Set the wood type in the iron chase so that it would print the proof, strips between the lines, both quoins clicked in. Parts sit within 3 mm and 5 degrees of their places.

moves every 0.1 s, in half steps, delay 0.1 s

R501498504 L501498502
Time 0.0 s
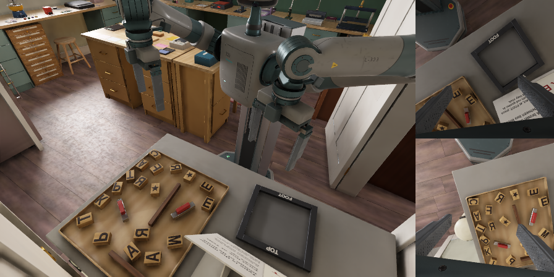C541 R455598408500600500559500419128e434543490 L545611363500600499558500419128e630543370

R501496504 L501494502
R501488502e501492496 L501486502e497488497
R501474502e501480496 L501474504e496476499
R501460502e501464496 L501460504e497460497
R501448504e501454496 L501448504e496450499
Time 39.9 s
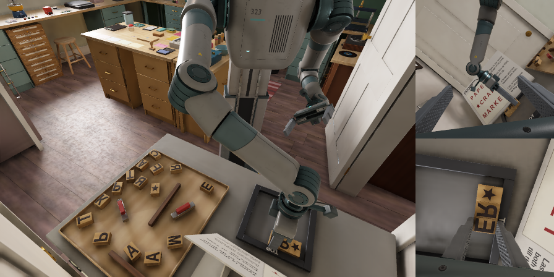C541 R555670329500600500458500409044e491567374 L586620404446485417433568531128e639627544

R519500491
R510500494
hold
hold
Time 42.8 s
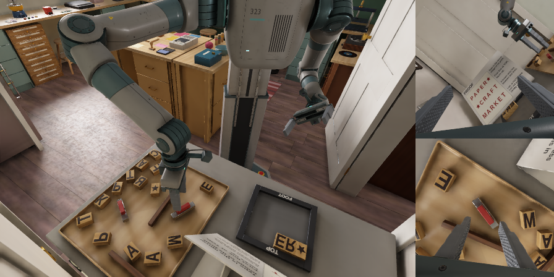C541 R477657355500600500486500401056e419549403 L586620405446485417433568531128e639627544

R342508557500482500500
R343516560499482502500
R344522558501484502500e437502603
R348526557501484502500e447500598
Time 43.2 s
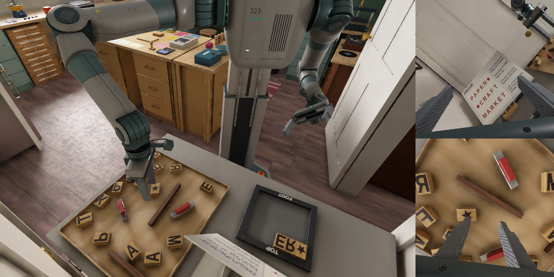C541 R451658364501600499496499400056e404548422 L586620405446485417433568531128e638627544

R358524551500486500500e458504586
R385520544500488500500 Le502500499
R414516535499490502500
R451510522
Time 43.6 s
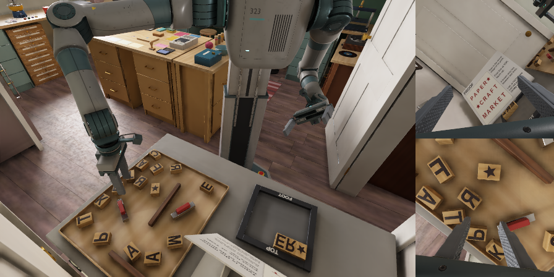C541 R427663372501600500504500400056e396549437 L586620405446485417433568531128e639627544

R477502510
hold
hold
hold
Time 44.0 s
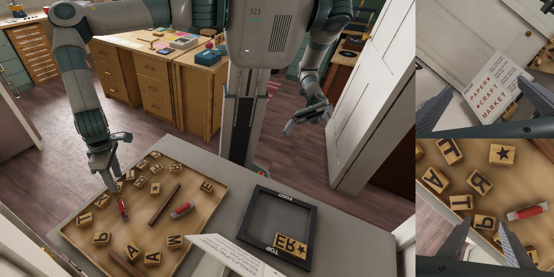C541 R421664374500600500507500400056e395550441 L586620404446485417433568531128e639627544

hold
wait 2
R504496499
hold
hold
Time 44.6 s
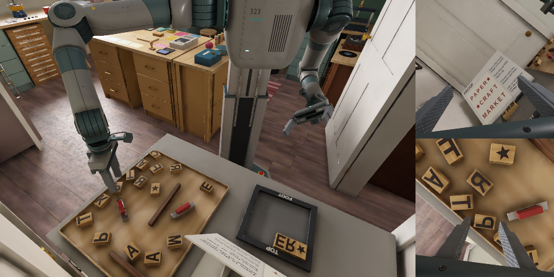C541 R421664374500600500507500400056e395550441 L586620405446485417433568531128e639627544

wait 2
R501502502
R499510502501500498500
R499526502
R499536502
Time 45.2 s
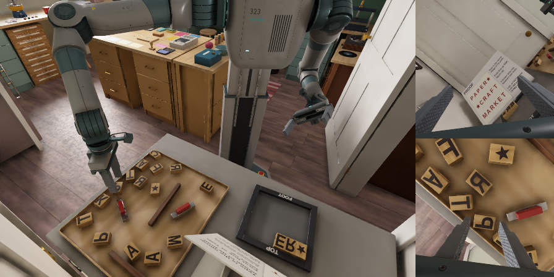C541 R421665374500600500507500400056e395550440 L586620405446485417433568531128e639627544

R501530502
hold
R501504502
hold
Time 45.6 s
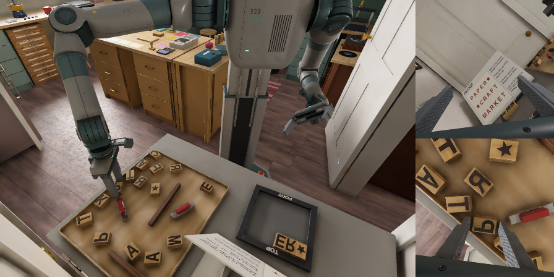C541 R421670374501600500507500400056e396552438 L586620404446485417433568531128e639627544

R501498502
hold
R502498501500500500481
hold
hold
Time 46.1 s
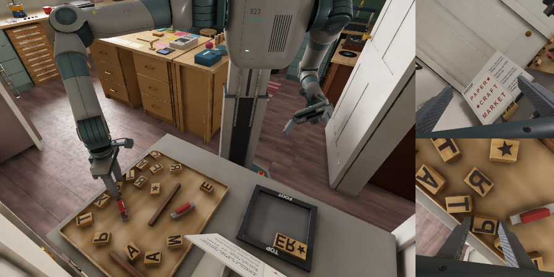C541 R421670374501600500507500400044e396552438 L586620405446485417433568531128e639627544

hold
R501488502
R501470502499500502490e496484507
R513452499499502502500
R531438492500504500500
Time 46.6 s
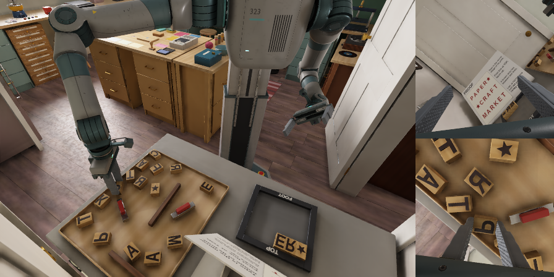C541 R421669374500600500507500400044e396551439 L586620404446485417433568531128e639627544

R565436480500508500500
R602440467500510500500
R634454457500514500500e536488421
R654470450500516500500e553490394
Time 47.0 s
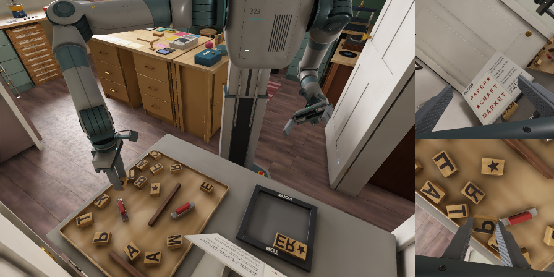C541 R429659372500600500503500400044e396548437 L586620405446485417433568531128e639627544

R665482449500518500500e567494381
R669492450500518500500e579500376
R669494448501518498500
R669496448501518498500
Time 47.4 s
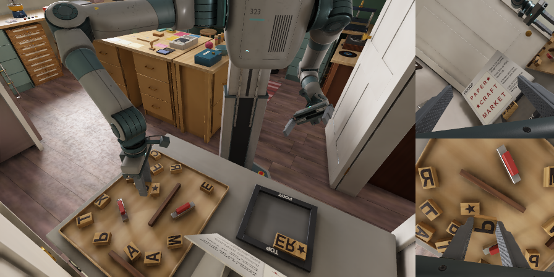C541 R454656363499600500493500400044e406547419 L586620404446485417433568531128e639627544

R669496448501518498500
R670496446498518499500e612514391
R669498448498518499500e619510397
R670498446498520499500e630508400
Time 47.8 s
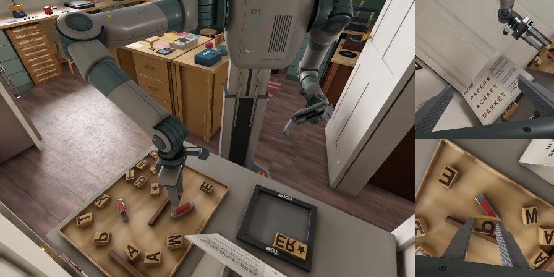C541 R482655354500600501483501401044e422549400 L586620404446485417433568531128e639627544

R670500446498520499500e636516410 Le505504497
R670502446498518499500e642518418
R669506448498518499500
R667516447498518499500
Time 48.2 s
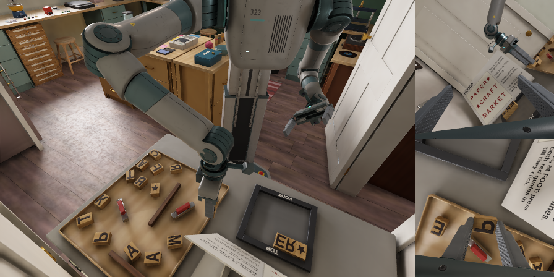C541 R509656345500600501472501404044e444551385 L586620404446485417433568531128e639627544

R665520449498518499500
R660522450498518499500
R642522457498516499500
R610516467498512499500
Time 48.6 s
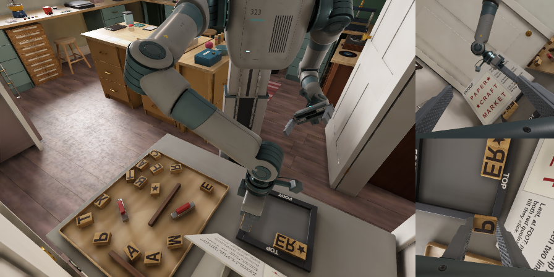C541 R537659337500600501463501407044e470556375 L586620404446485417433568531128e639627544

R572510480
R536504489
R514500495499502498500
hold
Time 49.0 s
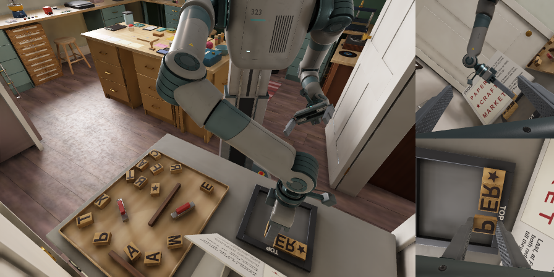C541 R552661332499600501458500409044e485561373 L586620404446485417433567531128e639627544

hold
hold
hold
hold
R497500503
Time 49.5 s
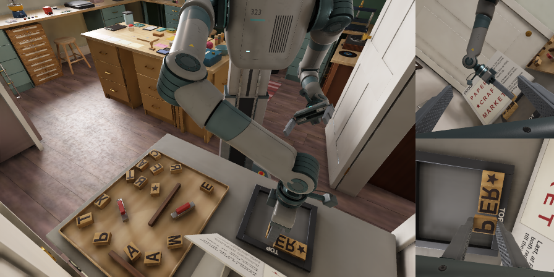C541 R552661332500600500457501410044e485561373 L586620405446485417433567531128e639627544

R495500505
hold
hold
hold
hold
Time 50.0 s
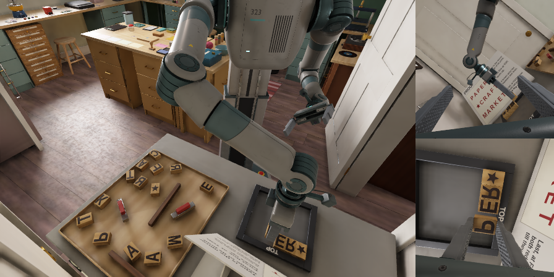C541 R552662332500600500457501410044e485561373 L586620405446485417433568531128e639627544

R498518501
R498538501498500501500
R499546502
R500538500
R501524496
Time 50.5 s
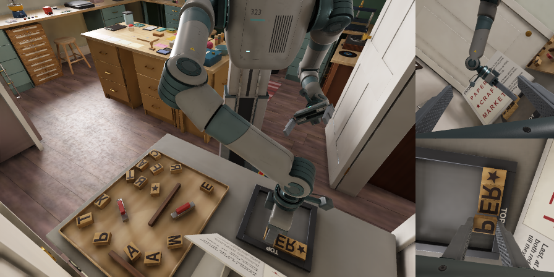C541 R551666332500600500457500410044e486564374 L586620405446485417433568531128e639627544

R504514493
R503504490
hold
R501498498
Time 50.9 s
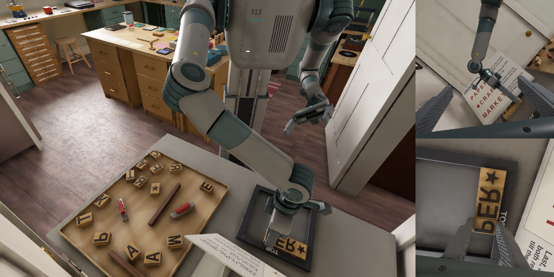C541 R552670331500600500457500410044e488566374 L586620405446485417433568531128e639627544

hold
hold
R500498500500500500512
R498498501
hold
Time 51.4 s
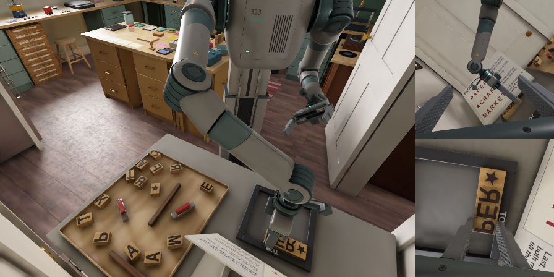C541 R552670331499600500457500409049e488567374 L586620405446485417433568531128e639627544

R497494503
R498478501
R496462501498502499500
R484446500498510499500
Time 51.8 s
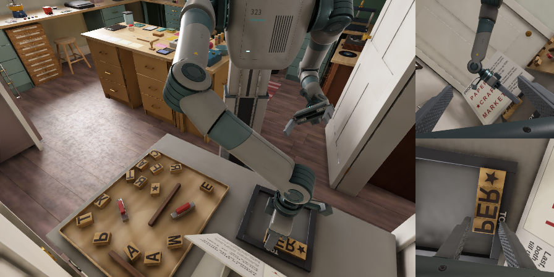C541 R552669331499600500458500409056e488566374 L586620404446485417433568531128e639627544

R467440501500522500500
R434444505500540500500e435454501
R406452510500554500500
R380468522501564498500
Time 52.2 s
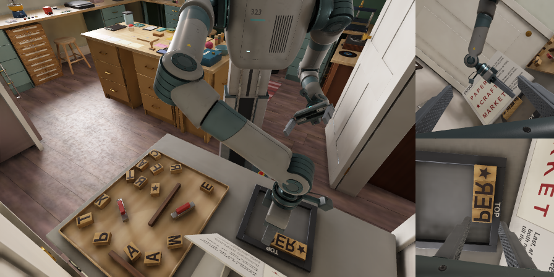C541 R547661330499600499448499414056e482560374 L586620405446485417433567531128e639627544

R367480533501568498500
R358492545501566498500
R356494551500562500500
R357498553502556501500e377482550
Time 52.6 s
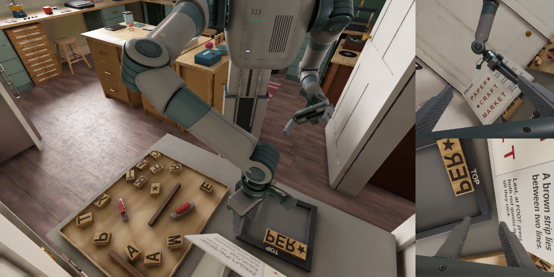C541 R527657334500600499421499439056e462554377 L586620405446485417433568531128e639627544

R359498549502552501500 Le501502498
R361498539502548501500
R364498528502542501500
R369502511500536500500
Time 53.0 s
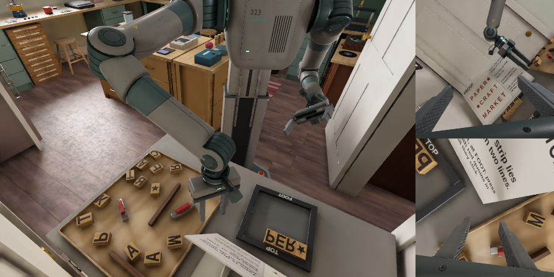C541 R504656342500600499406500466056e441551386 L586620405446485417433568531128e639627544

R373508489500532500500
R380516460500526500500
R388522433500522500500
R401526399500516500500
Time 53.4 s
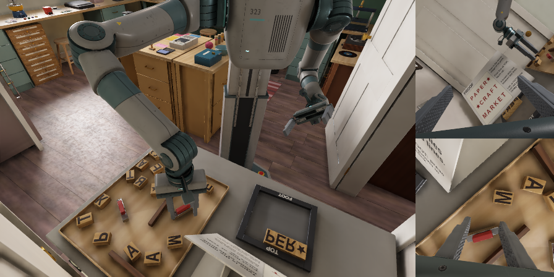C541 R482658341500600499401500485056e429552395 L586620405446485417433568531128e639627544

R415526378499512502500
R435522379
R457516397
R478508434
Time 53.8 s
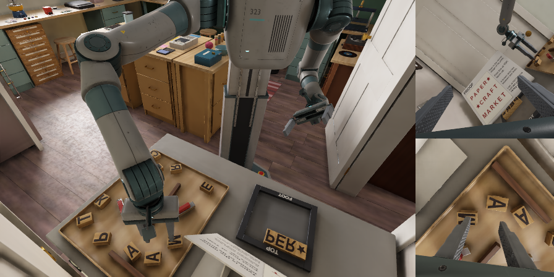C541 R467662323500600500400500493056e434558392 L586620404446485417433568531128e639627544

R492500467498500501500
hold
hold
hold
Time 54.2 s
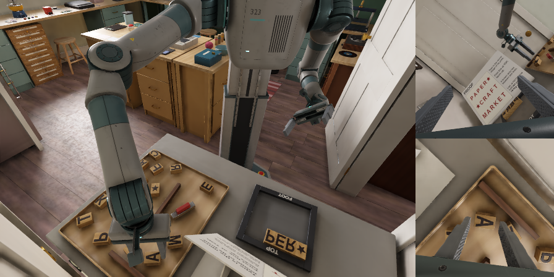C541 R464664314500600500400500493056e440561388 L586620404446485417433568531128e639627544

hold
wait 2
R504498501
hold
hold
